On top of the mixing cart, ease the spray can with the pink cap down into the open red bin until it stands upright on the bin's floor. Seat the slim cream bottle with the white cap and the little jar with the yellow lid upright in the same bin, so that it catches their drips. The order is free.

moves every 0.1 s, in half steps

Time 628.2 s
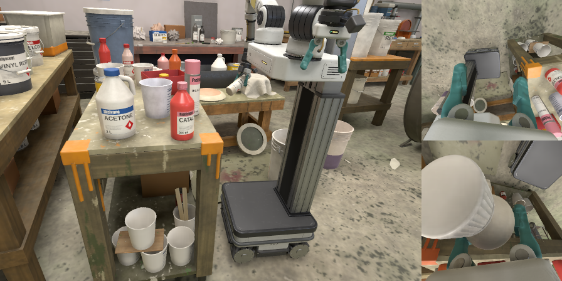C528 R549603637478595478571500430062e553481626 L568532405500600500402500520072e582441471

R502456502e500454500 L502458502e495454497
R500460502e500458502 L502462502e493456493
R502470502e501468504 L503470504e491462493
R502482502e500480502 L503482504e493476495
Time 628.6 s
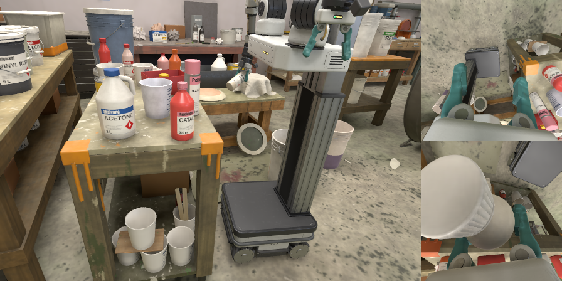C528 R549597637478595478571500430062e553473627 L568525405500600500402500520072e581432471

Le495492497
hold
L502496502
hold
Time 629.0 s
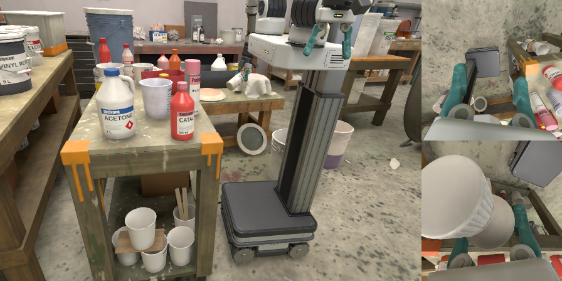C528 R549597637478595478571500430062e553473627 L568525405500600500402500520072e581431471

hold
R492488503504494499500
R480478505508484497500
R467466507512474496500
